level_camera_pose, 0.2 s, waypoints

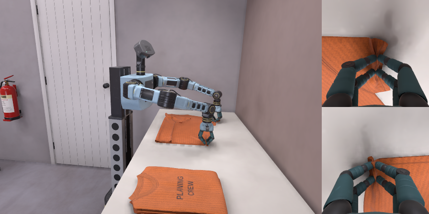R 293 530 1207, 0 100 0, -99 0 16, 0, tips 18 -10 128, 19 5 127, -19 8 128, -19 -8 128. L 471 529 1657, 0 100 0, 78 0 -63, 0, tips 18 11 129, 19 -5 127, -19 -7 128, -19 9 128. Base. Camera 544, 0 24 97, 100 -1 0
R573632552500600500401500516000t500500500i500500500m500500500r500500500 L618632664500600500578500437000t500500500i500500500m500500500r500500500 B500500500

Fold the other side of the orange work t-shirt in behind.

Rt500523487i500469477m500466475r500534475 L618630664500600500579501438000t500476486i500531476m500533475r500466475
